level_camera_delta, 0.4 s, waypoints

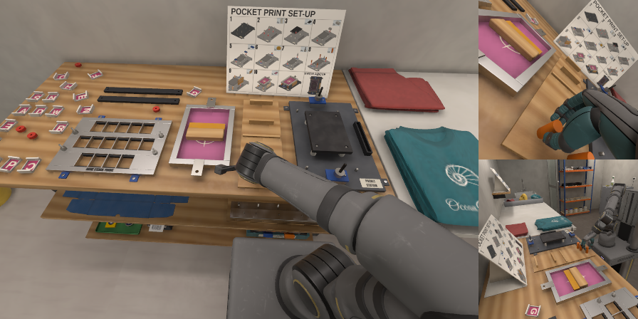R 42 497 322, 0 100 0, 23 0 97, 18, tips 13 24 104, 18 55 105, 3 55 105. Base. Head 3 54. Camera 542, 0 81 58, 100 0 0

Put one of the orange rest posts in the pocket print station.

R500500499500500500482t500501500i500497500m500492500 B500500500
